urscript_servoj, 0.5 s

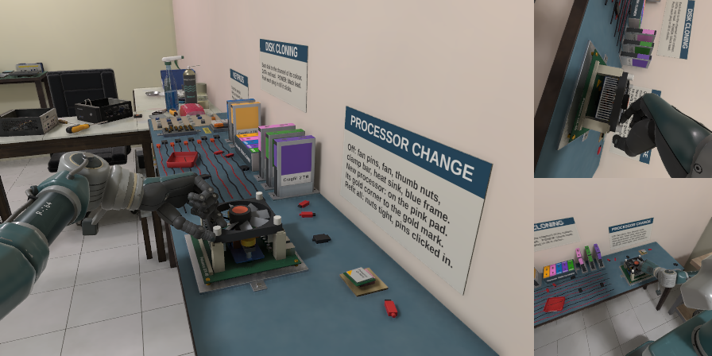R joints 50 65 -71 140 0 -74 16, 499 -197 95, 64 -56 -53, 68 73 7, 13, tips 15 27 124, 15 67 125, 6 44 75, -10 40 66, -21 39 60. Torso joints 607. Base. Camera 371 -773 429, 34 86 -38, 93 -37 -1
servoj([0.8742, 1.1368, -1.2335, 2.4353, 0.0021, -1.2849, 0.2729])
rq_move(219)
set_thumb([0.015, 0.027, 0.124])
set_index([0.015, 0.067, 0.125])
set_middle([0.006, 0.044, 0.075])
set_ring([-0.010, 0.040, 0.066])
set_little([-0.021, 0.039, 0.060])
set_torso([0.607])
set_base([0.000, 0.000, 0.0000])

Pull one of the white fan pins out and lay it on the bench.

servoj([0.8738, 1.1352, -1.2340, 2.4337, 0.0019, -1.2844, 0.2732])
rq_move(251)
set_thumb([0.015, 0.035, 0.124])
set_index([0.016, 0.059, 0.125])
set_middle([0.006, 0.044, 0.074])
set_base([0.000, 0.000, 0.0001])
